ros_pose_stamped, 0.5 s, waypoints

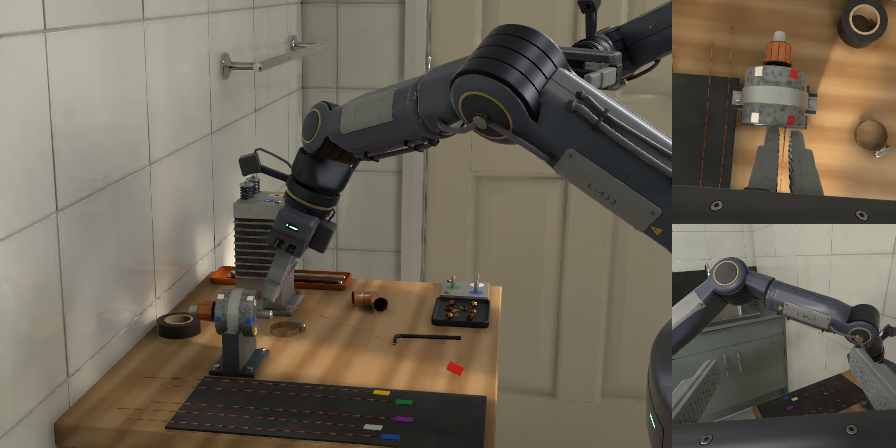R 324 -191 366, 38 92 -7, 92 -38 4, 110. L 654 -20 101, 38 2 -92, 6 -100 0, 8. Camera 279 1165 491, 23 -94 -24, -97 -24 0
right_pose: {position: {x: 0.3236, y: -0.1909, z: 0.3655}, orientation: {x: -0.599, y: -0.419, z: -0.575, w: 0.367}}
right_gripper: {position: 0.1100}
left_pose: {position: {x: 0.6537, y: -0.0204, z: 0.1006}, orientation: {x: -0.980, y: -0.030, z: -0.196, w: 0.003}}
left_gripper: {position: 0.0080}

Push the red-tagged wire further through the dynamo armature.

right_pose: {position: {x: 0.3238, y: -0.1908, z: 0.3655}, orientation: {x: -0.599, y: -0.419, z: -0.575, w: 0.367}}
left_pose: {position: {x: 0.6435, y: -0.0212, z: 0.0964}, orientation: {x: -0.979, y: -0.030, z: -0.202, w: 0.005}}
left_gripper: {position: 0.0090}
